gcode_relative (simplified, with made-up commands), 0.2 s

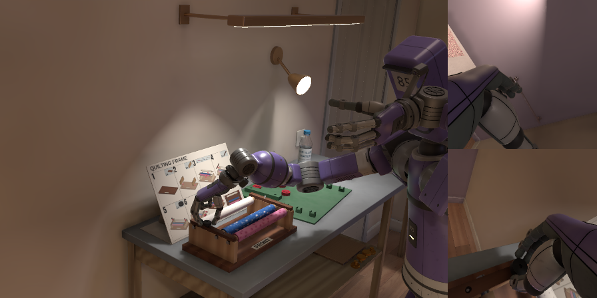R 618 -194 122, 0 1 -100, 100 -5 0, 26, tips 15 26 124, 24 68 125, 7 67 124, -10 41 58. L 407 301 589, 96 -27 -1, -26 -93 28, 96, tips 15 12 123, 21 -106 124, 4 -106 125, -13 -107 122. Base. Camera 695 1197 805, -8 -95 -30, -100 7 4

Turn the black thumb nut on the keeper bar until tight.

T1 G91 G1 X-0.1 Y0.0 Z-0.3 A0.0 B0.0 C14.2 S28.2
T1 M100 (middle) 0.0 1.2 0.5
T1 M100 (ring) 0.0 -0.7 3.8
